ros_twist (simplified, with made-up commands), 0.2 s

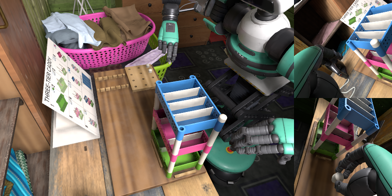R 447 -115 284, 1 1 -100, 50 87 1, 11, tips 14 34 124, 24 61 126, 5 58 124, -10 43 56, -22 42 51. L 520 364 360, 17 -18 -97, -67 70 -25, 96, tips 15 12 123, 21 -106 124, 4 -106 125, -12 -107 122, -28 -104 102. Base. Camera 863 449 752, -34 -61 -72, -89 45 4

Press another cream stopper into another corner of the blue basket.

right_twist: {linear: {x: 0.030, y: 0.182, z: 0.135}, angular: {x: 0.00, y: 0.00, z: 0.00}}
right_gripper: {position: 0.000}
right_thumb: {thumb_x: 0.000, thumb_y: 0.000, thumb_z: 0.000}
right_index: {index_x: 0.000, index_y: 0.000, index_z: 0.000}
right_middle: {middle_x: 0.000, middle_y: 0.000, middle_z: 0.000}
right_ring: {ring_x: 0.000, ring_y: 0.000, ring_z: 0.000}
right_little: {little_x: 0.000, little_y: 0.000, little_z: 0.000}
left_twist: {linear: {x: 0.000, y: 0.000, z: 0.000}, angular: {x: 0.00, y: 0.00, z: 0.00}}
left_gripper: {position: 0.096}
left_thumb: {thumb_x: 0.000, thumb_y: 0.000, thumb_z: 0.000}
left_index: {index_x: 0.000, index_y: 0.000, index_z: 0.000}
left_middle: {middle_x: 0.000, middle_y: 0.000, middle_z: 0.000}
left_ring: {ring_x: 0.000, ring_y: 0.000, ring_z: 0.000}
left_little: {little_x: 0.000, little_y: 0.000, little_z: 0.000}
cmd_vel: {linear: {x: 0.000, y: 0.000}, angular: {z: 0.00}}
